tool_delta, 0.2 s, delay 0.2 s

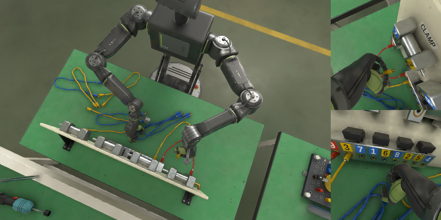R -150 1237 141, 32 91 -27, -65 0 -76, 14, tips 17 27 106, 17 68 107, 6 43 74, -10 41 66, -21 39 59. L 63 1073 40, -62 78 -9, -76 -57 32, 1, tips 17 -35 106, 20 -57 108, 7 -45 62, -10 -43 55, -22 -43 50. Base. Camera 2110, 0 97 24, 100 0 0

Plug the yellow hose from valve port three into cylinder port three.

R500500500500500500499t500500500i500501500m500500500r500500500l500500500 L528500506517499495499t503489495i500511494m500500500r500500501l500501501 B500500500
